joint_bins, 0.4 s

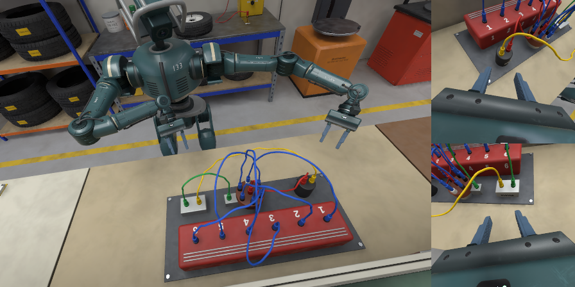R joints 85 16 -97 135 -143 98 102, 360 17 192, 67 20 -71, 28 -96 0, 51. L joints 90 80 -100 42 -38 80 -90, 451 627 208, 50 -50 -71, -71 -71 -1, 50. Torso joints 413. Base. Camera 899 157 832, -65 2 -76, 12 99 -8

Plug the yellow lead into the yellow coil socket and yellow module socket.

done
